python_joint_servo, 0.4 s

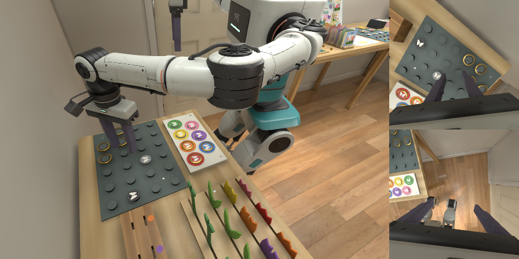R joints 116 40 -88 117 -64 97 -101, 348 -134 1030, 0 0 -100, 0 -100 0, 128. L joints 94 42 -99 77 -85 84 -83, 546 278 856, -1 -1 -100, 89 -47 -1, 51. Torso joints 309. Base. Camera 398 703 1285, -12 -74 -67, -99 14 2
right.servo_j([2.027, 0.691, -1.541, 2.044, -1.110, 1.688, -1.755])
right.gripper.move(0.128)
left.servo_j([1.634, 0.734, -1.734, 1.350, -1.484, 1.468, -1.447])
left.gripper.move(0.051)
torso.move(0.309)
base.move(0.000, 0.000, 0.000)

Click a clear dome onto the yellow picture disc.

left.servo_j([1.594, 0.540, -1.713, 0.951, -1.474, 1.476, -1.650])
